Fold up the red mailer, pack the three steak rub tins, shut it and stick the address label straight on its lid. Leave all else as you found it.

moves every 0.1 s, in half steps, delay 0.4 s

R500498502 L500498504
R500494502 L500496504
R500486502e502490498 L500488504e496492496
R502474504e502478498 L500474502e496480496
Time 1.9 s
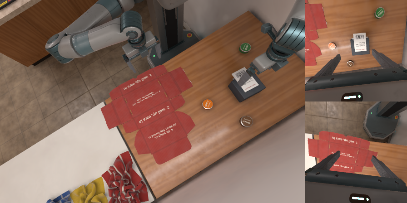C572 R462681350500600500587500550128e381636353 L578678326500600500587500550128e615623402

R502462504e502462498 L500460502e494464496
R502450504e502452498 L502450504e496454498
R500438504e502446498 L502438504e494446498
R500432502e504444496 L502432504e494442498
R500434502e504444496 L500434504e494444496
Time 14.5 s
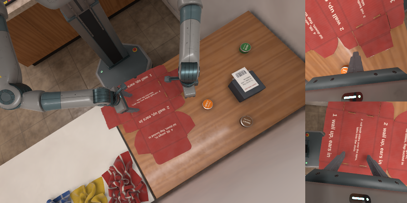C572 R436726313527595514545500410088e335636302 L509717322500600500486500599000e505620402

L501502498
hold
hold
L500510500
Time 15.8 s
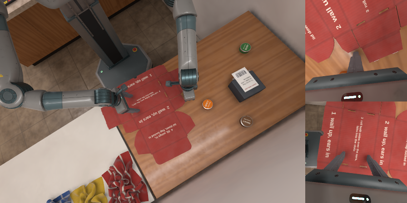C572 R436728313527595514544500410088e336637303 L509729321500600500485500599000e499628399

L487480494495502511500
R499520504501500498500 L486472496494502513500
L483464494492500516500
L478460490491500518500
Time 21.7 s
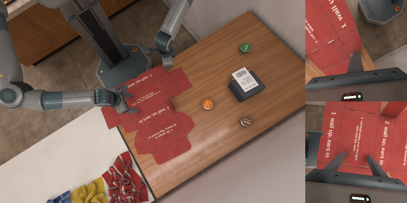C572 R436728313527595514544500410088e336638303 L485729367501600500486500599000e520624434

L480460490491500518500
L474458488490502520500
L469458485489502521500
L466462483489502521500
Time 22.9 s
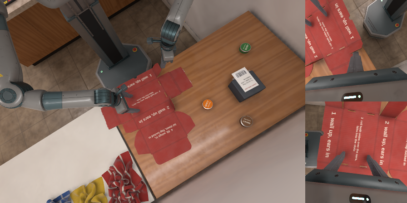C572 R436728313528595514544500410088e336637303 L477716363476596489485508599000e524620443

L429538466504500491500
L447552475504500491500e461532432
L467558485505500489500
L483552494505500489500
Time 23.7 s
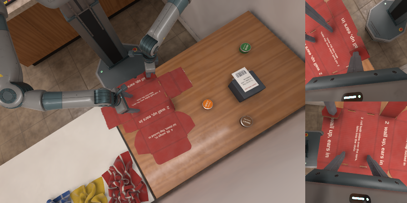C572 R436728313528595514544500410088e336637303 L456723352481598491486506599000e515627423

R501470503 L531448463501500503500
R501444503500502500500 L547428435495500511500
R501426503 L545428427490500520500
R497440505 L535450442489500517500
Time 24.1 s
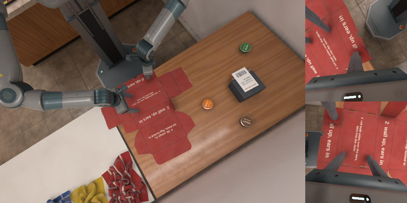C572 R436728313528595514544500410088e336637303 L455727352486599493486505599000e512629419

R498466503 L518472469
Le501494496
hold
hold
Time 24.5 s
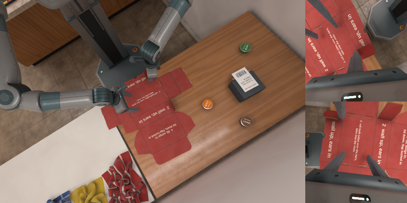C572 R436722313528595514544500410088e335634301 L461718343481598492486505599000e514624419

hold
hold
hold
hold
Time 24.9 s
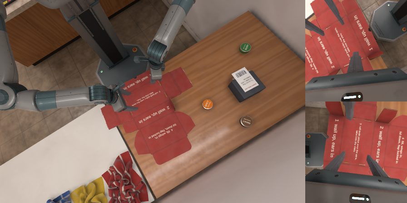C572 R436718313528595513544500410088e335632301 L464715339477597489485508599000e515623419

R499500502 L498500503
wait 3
R479500470496492507460 L498508484502488504540
R463500435491484513460 L500518467506476506540
R448500404486478517460 L501526451507468507540
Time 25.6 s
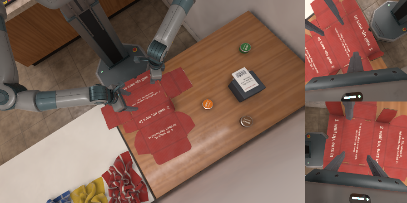C572 R436718313528595514544500410088e335632301 L463715340477597489485508599000e515623420

R443500396485474519460 L503530444507466507540
R442500395484474521460 L503530444507464507539
R442498395484474521500 L502530449505466508500
R442498395484474521500 L502534463504474505500
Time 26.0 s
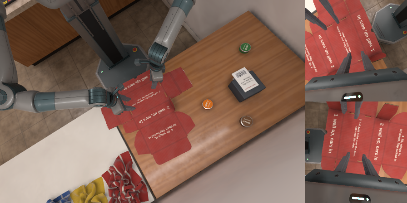C572 R433718307523597512548499412039e335631300 L464717337476596489478506597050e514624418

R445500397484476521500 L500542481
R452520416488480518500 L501546496
R466538439491486513500 L500544500e482522491
R480536465495492508500 L499532504
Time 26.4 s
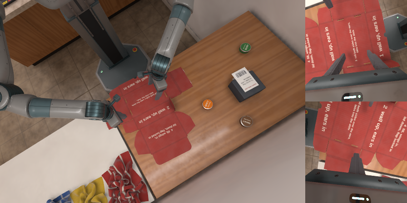C572 R424718290511599507561498420000e335626298 L464722327474596488459500591088e509628412

R489524483 L499524504
hold
hold
hold
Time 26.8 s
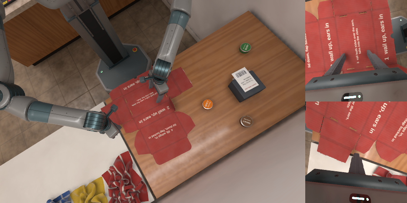C572 R416722277501600501569500428000e338624298 L464728326473596487455500590088e506632410

hold
hold
hold
R503498499
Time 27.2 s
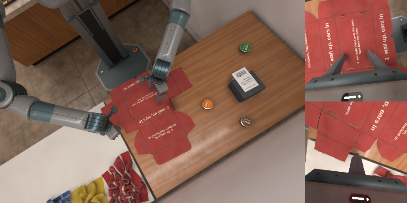C572 R415724275500600500570500428000e340626299 L464728325474596487455500590088e506632410

hold
hold
R501500498
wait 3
R502512501
R503522499
R504532501
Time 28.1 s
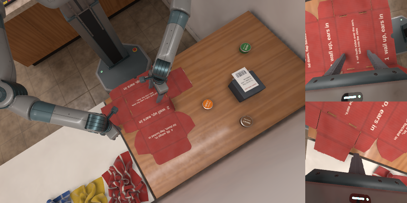C572 R416724275500600500570500428000e340626299 L464728325474596487455500590088e506632410

R504534501
R511524505
R517514506
R519504508
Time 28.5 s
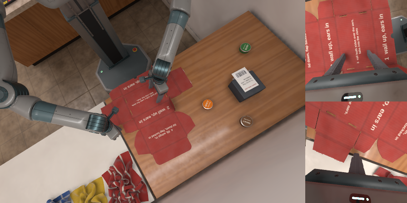C572 R416726275500600500570500428000e341627299 L464728325474596487455500590088e506632410

R514502507
R513496506502500497500
R510490507502498494500
R513482506504498491500
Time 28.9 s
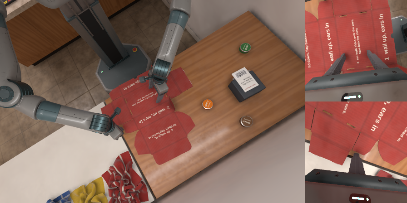C572 R417729276500600500570500428000e343629301 L464728325474596487455500590088e506632410

R513472509506498487500
R518466509508500484500
R521460511509500482500
R526458515511500479500
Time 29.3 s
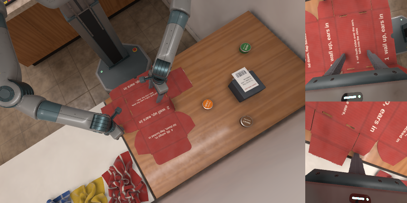C572 R418729276501600500570500428000e344629301 L464728325474596487455500590088e506632410

R531458518511498479500
R535462520511498479500
R535466520511500479500
R536470518511500479500
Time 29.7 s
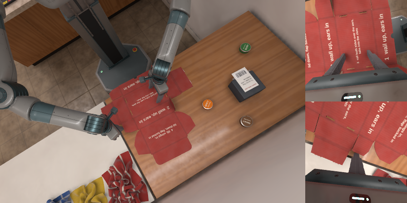C572 R419725276507600503569497428000e339628300 L464728325474596487455500589088e506632410

R539474521509500479500
R549484524506500487500
R563496532502500497500
R579506540498500503500
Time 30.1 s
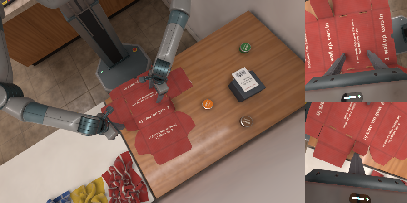C572 R424717279519598510569493428000e334626298 L464728325474596487455500589088e506632410

R587514542496500507500
R581526541495500508500
R570538536496500509500
R552552527496500509500
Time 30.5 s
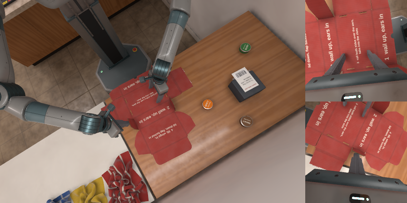C572 R432715283526596513569491428000e335627299 L464728325474596487455500589088e506632410

R532560516495500511500
R516554508493500510500
R506538502493500510500
hold
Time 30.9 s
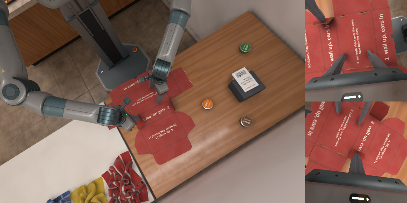C572 R445719289521597510569493428000e350629303 L464728325474596487455500589088e506632410

R496506502
R478480524501500498500
R453454546502500497500e424470460
R419438555
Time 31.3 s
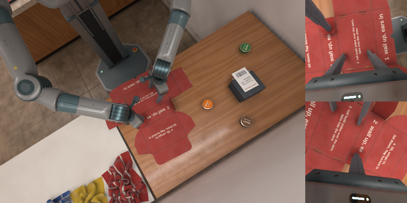C572 R448727291515599507569495428000e360632308 L464728325474596487455500589088e506632410

R395442544500500500500
R373466527498500506500
R362484510498500511500
R355500496496502514500
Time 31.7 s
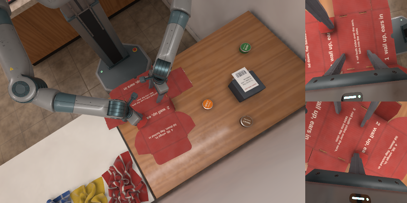C572 R444723295515599507569494428000e357631305 L464728325474596487455500589088e506632410

R352508482496504514500
R354516472496508514500
R355524465496510514500
R358528462496510514500
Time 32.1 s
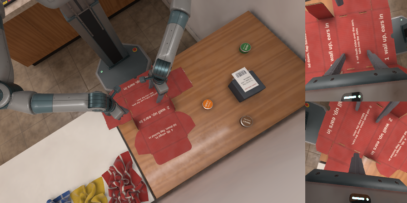C572 R425718299513599505569495428000e337625298 L464728325474596487455500589088e506632410

R366528460496510514500
R403520470498508511500
hold
hold
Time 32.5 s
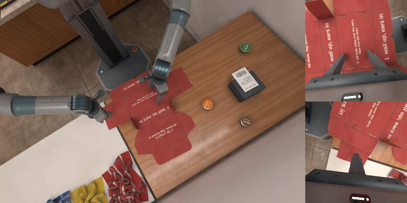C572 R401720295506600502566497425000e320623297 L464728325474596487455500589088e506632410

hold
R500500500499500502500
hold
hold
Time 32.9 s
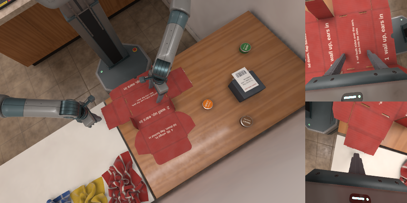C572 R386723290501600500563500423000e308623297 L464728325474596487455500589088e506632410

hold
R504512501
R504524501
R506534502
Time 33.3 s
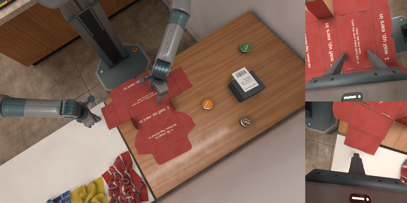C572 R385723290500600500563500423000e308623297 L464728325474596487455500589088e506632410

R506534502
R512526503
R517514506e522506500
R519504508
R516502508
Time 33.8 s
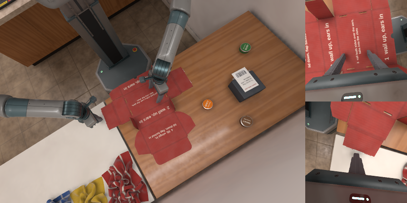C572 R386727290500600500563500423000e309624298 L464728325474596487455500589088e506632410

R513496506502500497500
R511490505504500493500
R511480505505500489500
R513470506506498487500
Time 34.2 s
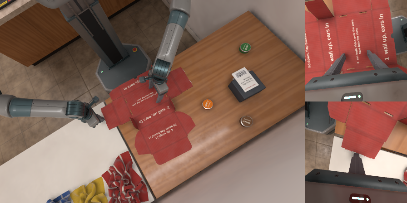C572 R388729291500600500563500423000e311626298 L464728325474596487455500589088e505632410

R515464507508498484500
R518458509510498480500
R521452511512500474500
R527444513513500473500
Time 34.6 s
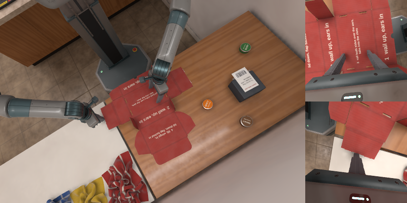C572 R388728291502600501563500422000e311625298 L464728325474596487455500589088e506632410

R531438515515500469500
R536436518516500468500
R545432522517500466500
R554430528516500468500
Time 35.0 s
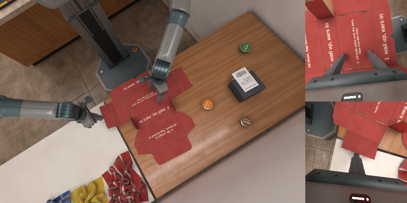C572 R390721292512599506563497423000e305623298 L464728325474596487455500589088e506632410

R566434534514500471500
R577442539512500474500e512498496
R589456543
R594468547
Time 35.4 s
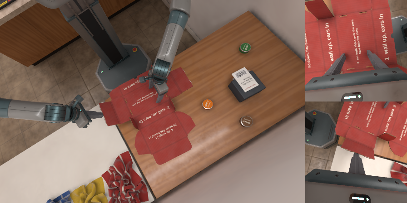C572 R395711295529594515562493422000e297621299 L464728325474596487455500589088e506632410

R594488547
R591506547499500502500
R587528542497500505500
R579540540495500508500
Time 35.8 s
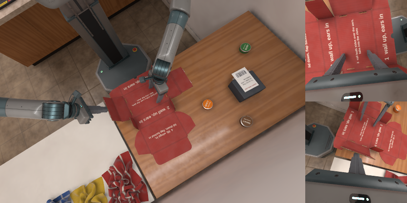C572 R407702301541589520561490421000e297620299 L464728325474596487455500589088e506632410

R560538529
R531524518497500505500
R477494502497500508500
R426468492494500513500
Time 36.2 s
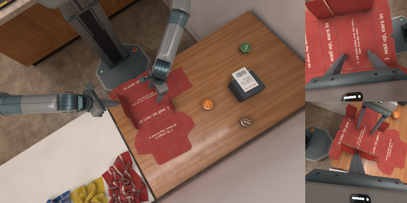C572 R422703308540589520561490422000e310622297 L464728325474596487455500589088e506632410

R385462490491500518500e430448490
R367474499487500523500
R364502514487500527500
R370528527486500532500
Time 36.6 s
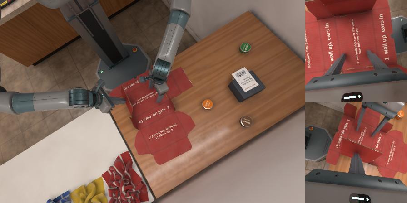C572 R425706311536591518562491422000e319625297 L464728325474596487455500589088e506632410

R390558541485498533500
R416582548485494533500
R458602549484488532500
R494608546486484529500
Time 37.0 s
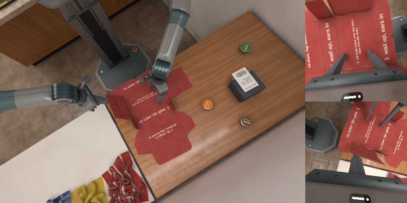C572 R404702311525596511562493422000e307617296 L464728325474596487455500589088e506632410

R513582532490486520500e585542505
hold
R504514505
hold
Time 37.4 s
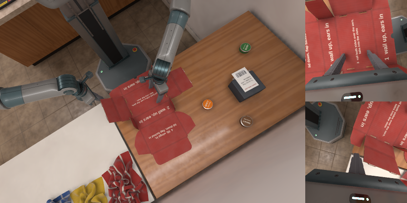C572 R392716318507600503566498425000e307621297 L464728325474596487455500589088e506632410

hold
hold
R502512501
R502524501499500502500
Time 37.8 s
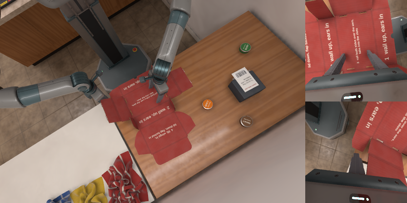C572 R393724321500600500570500428000e317626298 L464728325474596487455500589088e505632410

R502534504
R505534503
R511524505
R516512508
R516504508
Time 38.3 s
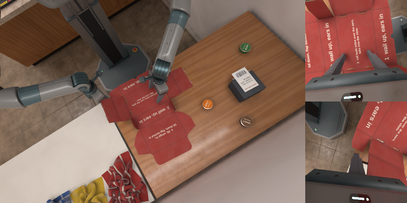C572 R393725321500600500570500428000e317627298 L464728325474596487455500589088e505632410

R516502508
R513496506502500497500
R513490506504500493500
R513482506507498490500
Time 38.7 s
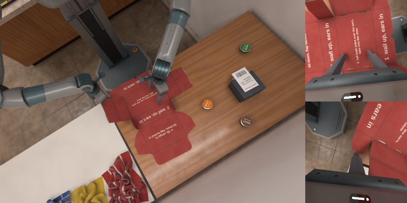C572 R394729322500600500570500428000e320630299 L464728325474596487455500589088e505632410

R515472507506498487500
R518466509508498484500
R521460509508500481500
R526458512510500478500
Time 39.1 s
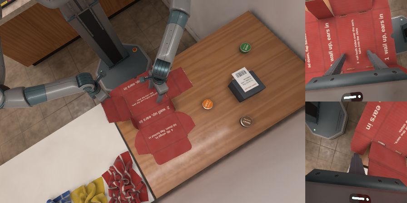C572 R395729322500600500570500428000e320630299 L464728325474596487455500589088e505632410

R531458515511500476500
R535460516513500477500
R535464516511500479500
R537470517511500479500
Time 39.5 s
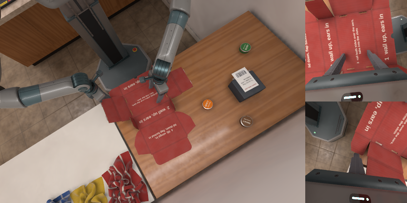C572 R396725323506600503570498428000e316628298 L465728325474596487456500590088e505632410

R539474521509500479500
R550486526505500489500
R563496532501500498500e563512498
R579506540498500503500e597516498
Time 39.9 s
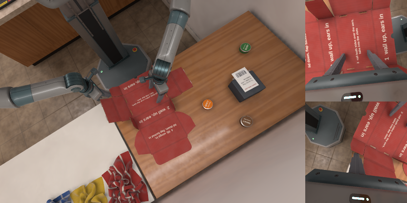C572 R400718325518598509569494428000e310626298 L465728325474596487456500590088e505632410

R585512541497500505500
R581526541496500507500
R570538536496500509500
R552552527495500511500
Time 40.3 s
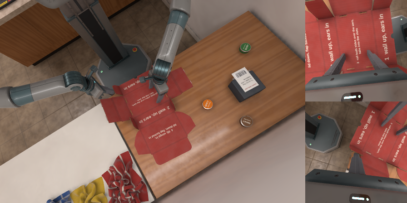C572 R408715329525596513569491428000e312628299 L465728325474596487456500590088e505632410

R534560517495500511500
R516552508493500510500
R505538503495500508500
R500520500496500507500
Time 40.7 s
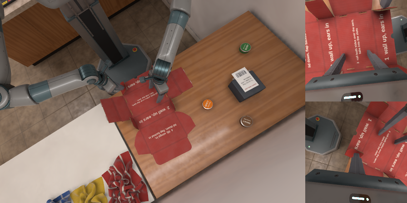C572 R421719335521597511569493428000e330631300 L465728325474596487456500590088e506632410

R499506502
R493478510497500508500
R489450521496504509500
R476440532494514513500
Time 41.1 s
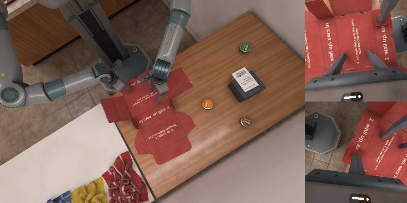C572 R425727337515599508569495428000e339636303 L465728325474596487456500590088e506632410

R466452538496526514500
R455476540496534514500
R450488539496538514500e505506503
R443496532497536512500
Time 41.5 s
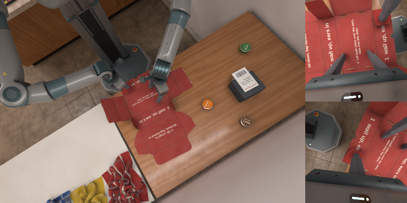C572 R424724339511599506569496428000e342634303 L465728325474596487456500590088e506632410

R439500520498530511500
R447506494499520509500
R464504472499510504500
R484494463
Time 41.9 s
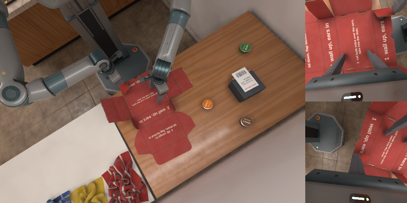C572 R418718345505600501557499418000e343633303 L465728325474596487456500590088e506632410

R499480468
R509470472
R515468469
R517468466
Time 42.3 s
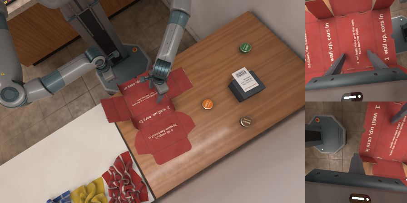C572 R410719346500600500545500411000e339634302 L465728325474596487456500590088e506632410

R521468461
R521472457
R520478463
R503494499495500497500
